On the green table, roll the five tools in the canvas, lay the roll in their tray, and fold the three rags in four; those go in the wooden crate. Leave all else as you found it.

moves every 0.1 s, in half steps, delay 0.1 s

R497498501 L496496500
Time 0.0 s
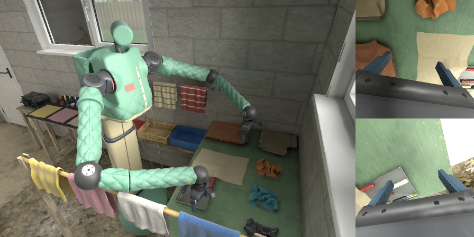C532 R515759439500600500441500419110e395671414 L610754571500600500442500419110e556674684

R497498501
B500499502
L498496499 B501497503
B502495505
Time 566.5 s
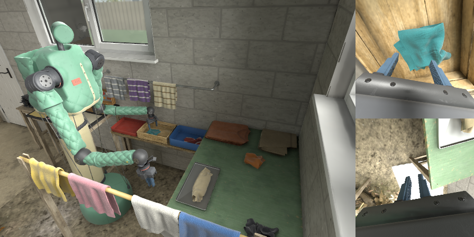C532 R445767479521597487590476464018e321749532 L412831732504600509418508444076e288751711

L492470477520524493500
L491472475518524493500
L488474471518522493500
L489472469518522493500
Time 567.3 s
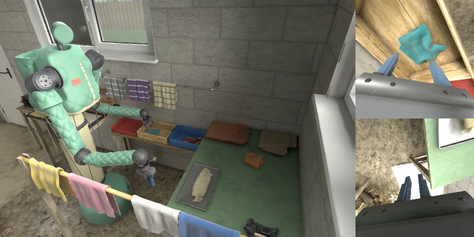C532 R445767479521597487590476464018e321749532 L409821722519593531407527476076e276746714

L489470476520522498500
L488472477520522500500
L490472478522522501500
L489472480522524501500
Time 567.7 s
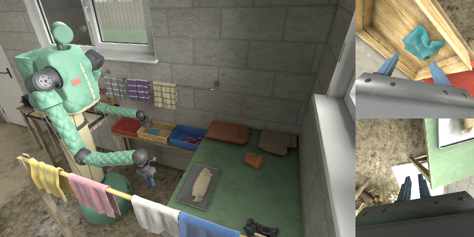C532 R445767479521597487590476464018e321749532 L407815716527587541405531496076e271744717

L488472477522524501500
L486470477522522501500
L485472478521522502500
L486470481521522502500
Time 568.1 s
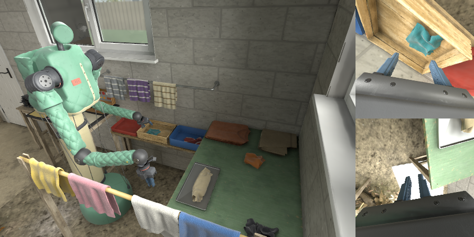C532 R445767479521597487590476464018e321749532 L404809711534580550406529519076e268740723

L487472479522522501500
L487474479520520500500
L491484490513514501500
hold
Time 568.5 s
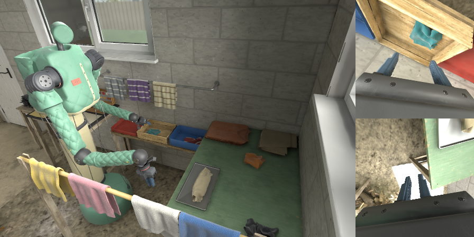C532 R445767479521597487590476464018e321749532 L402805708541573554410524535076e267738727

L498498499
hold
L499492491497500501494
L504474460494502504500
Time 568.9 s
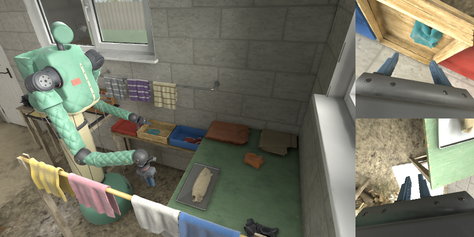C532 R445767479521597487590476464018e321749532 L402805708541573554410524536076e267737727

L507456427490504509494e519524465
L513446410489504510500
L515448409488504512494
L521450411488504512500
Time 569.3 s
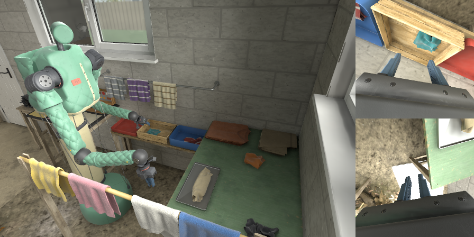C532 R445767479521597487590476464018e321749532 L404796693538579548409521536060e269741722

L526454413486504512494
L530458415486504512500
L533462418486504512494
L539466419486504512500
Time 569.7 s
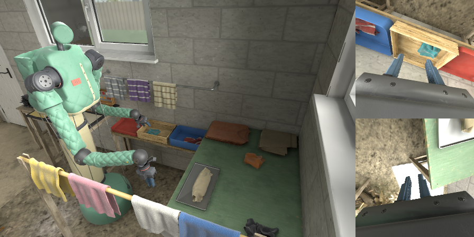C532 R445767479521597487590476464018e321749532 L410787675532586540409516537048e279748713

L543470420486502512500e577536428
L550470419484502513500e582536422
L555470417484502513500e589532419
L558470421484502513500e595528421
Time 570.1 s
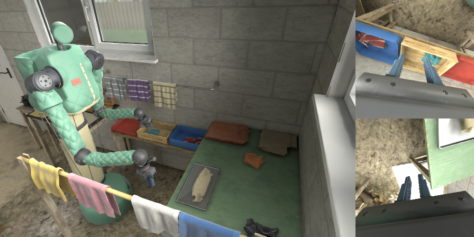C532 R445767479521597487590476464018e321749532 L420781658525592530408512538048e294755699

L562472422484502513500e598522420
L565476424484502513500e599516421
L567480426484502511500e597510422
L570482428484502511500e599504423
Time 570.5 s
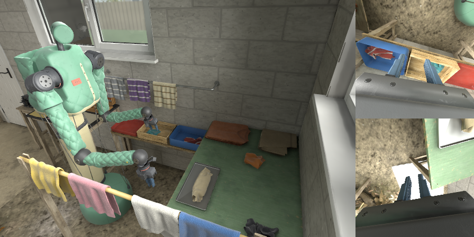C532 R445767479521597487590476464018e321749532 L433776642516597519408508538048e312760683

L570488434486502512500e596500428
L572490439489502510500e596494434
L572492444492500508500e591490441
L575492443492500508500e593486442
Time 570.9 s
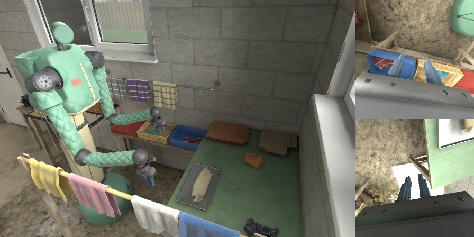C532 R445767479521597487590476464018e321749532 L450774626508599510408503538048e335760666

L575494443493500506500e592482444
L575494447493500506500e588480447
L576494450493500506500e590474447
L579494449495500507500e594470449
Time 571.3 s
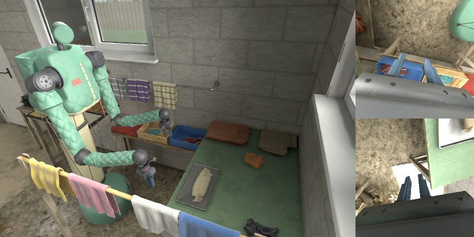C532 R445767479521597487590476464018e321749532 L466774614502600505408500538048e352756655

L580496452495500507500e592464453
L581496454493498506500e593462455
L576494461493498506500e586460461
L547494477497500503500e559472473
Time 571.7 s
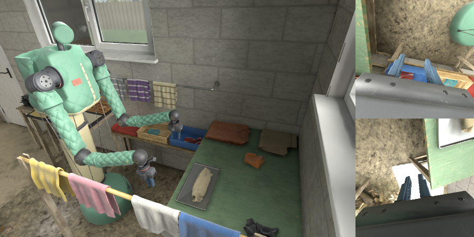C532 R445767479521597487590476464018e321749532 L483774604497600502407496538048e369749646

hold
hold
hold
hold
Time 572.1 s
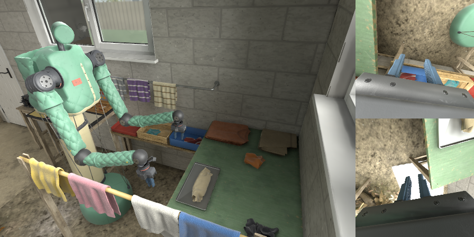C532 R445767479521597487590476464018e320749532 L485773603497600501408496538048e371748645

hold
L501500503
L500500504
hold
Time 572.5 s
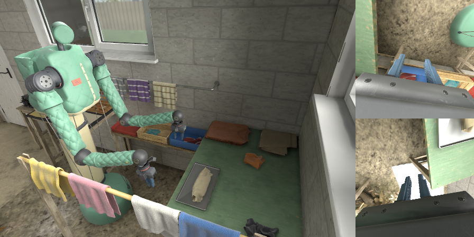C532 R445767479521597487590476463018e321749532 L485774603497600501408496538048e371748645

L498498504
hold
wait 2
B502500500
B504500500
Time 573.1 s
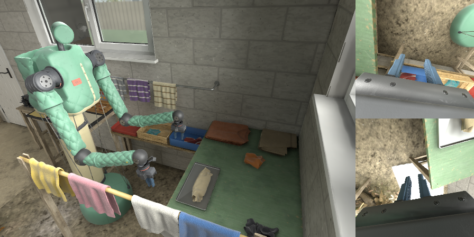C532 R445767479521597487590476464018e321749532 L485774604497600501408497538048e371748646

B506500500
B508500500
B510500500
B512500500
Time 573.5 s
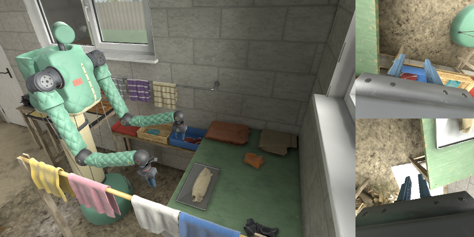C532 R448767478521597487590476464018e324749531 L488774602497600501408497538048e374748644

B514500500
B516500500
B518500500
B519500500
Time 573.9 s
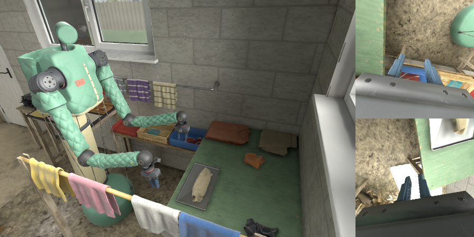C532 R454767475521597487590476464018e330749528 L494774600497600501408497538048e380748642

B521500500
B523500500
B524500500
B526500500
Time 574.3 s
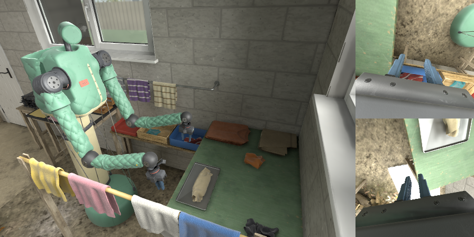C532 R463767472521597487590476464018e338749525 L503774596497600501408497538048e389748638

B528500499
B529500499
B530500500
B532500500
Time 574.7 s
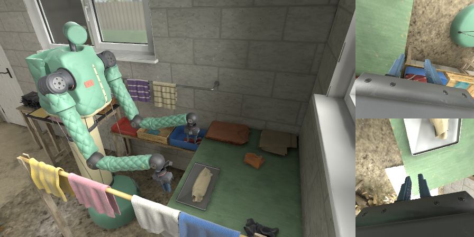C532 R472767467521597487590476463018e346749521 L512774592497600501408497538048e397748635

B533500500
B534500500
B535500500
B535500500
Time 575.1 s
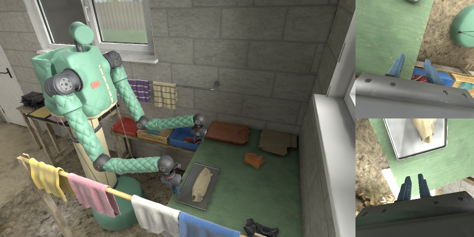C532 R485767462521597487590476463018e359749516 L525774587497600501408497538048e409748630

B536500500
B537500500
B538500500
B537500500
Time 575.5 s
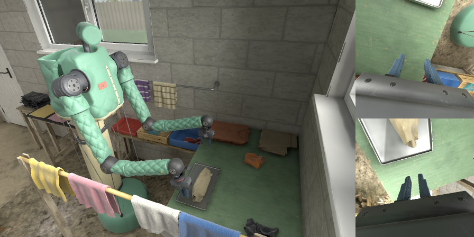C532 R500767456521597487590476463018e376749509 L541774581497600501408497538048e427748623

B537500499
B538500499
B539500500
B538500500
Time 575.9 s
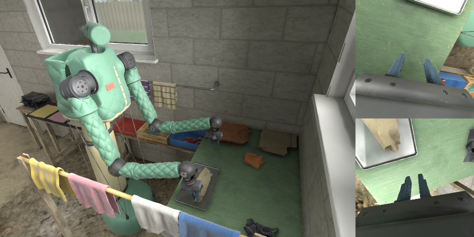C532 R515767450521597487590476463018e391749503 L555774574497600501408497538048e441748616

B539500500
B538500500
B538500500
B538500500
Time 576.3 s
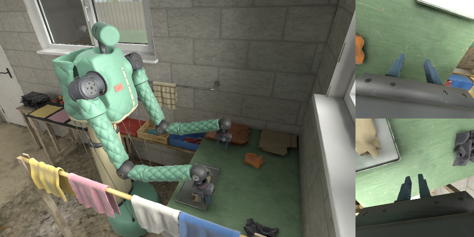C532 R530767443521597487590476463018e405749497 L570774568497600501408497538048e456748610

B536500500
B536499500
B536499499
B536500500
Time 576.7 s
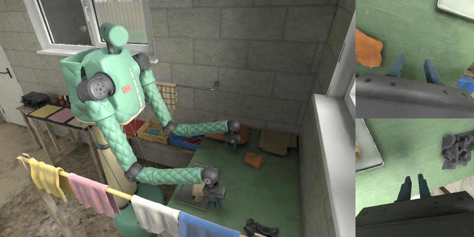C532 R542767438521597487590476463018e416749493 L582774563497600501408497538048e466748606

B533500500
B533500500
B532500500
B531500500
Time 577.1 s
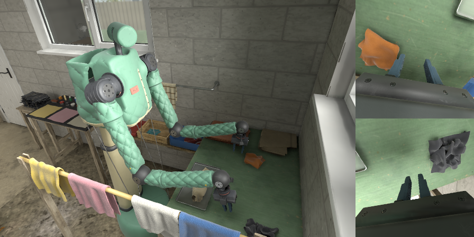C532 R555767433521597487590476463018e429749487 L595774557497600501408497538048e479748600

B529500500
B527500500
B526500500
B525500499
